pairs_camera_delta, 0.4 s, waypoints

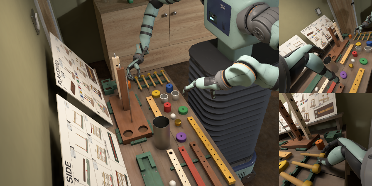R -21 -85 1445, 30 88 -38, -95 25 -18, 15, tips 13 24 104, 18 52 105, 3 51 105. L 213 5 931, -3 55 84, 98 17 -8, 81, tips 13 10 103, 18 -89 104, 3 -90 105. Base. Camera 882, -9 -76 -64

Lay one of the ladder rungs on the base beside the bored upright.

R: position x=-3 y=-9 z=-7 rotation rx=+0.7 ry=-0.2 rz=+0.2 grip=-15 thumb thumb_x=+0 thumb_y=+7 thumb_z=-2 index index_x=+0 index_y=-4 index_z=-1 middle middle_x=+0 middle_y=-3 middle_z=-2 | L: position x=+0 y=+0 z=+0 | base forward=+0 left=+0 turn_left=+0.0
